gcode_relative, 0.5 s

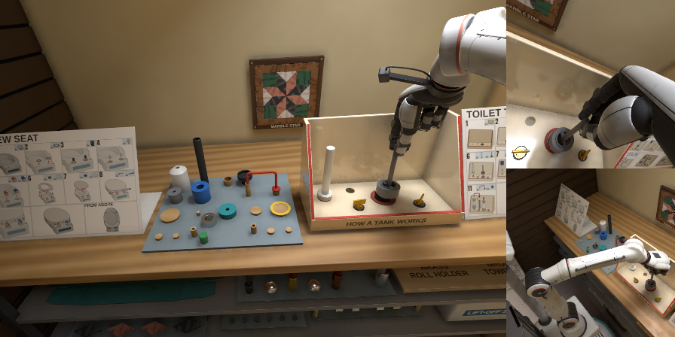R 554 -156 206, 2 1 -100, 94 -35 2, 0, tips 21 55 177, 34 80 179, 9 73 176, -14 61 79, -31 59 72. Base. Camera -14 215 531, 84 1 -54, -2 -100 -5

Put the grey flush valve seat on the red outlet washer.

G91 G1 X-0.6 Y0.1 Z-3.7 A0.6 B-2.9 C-0.4 S0.0
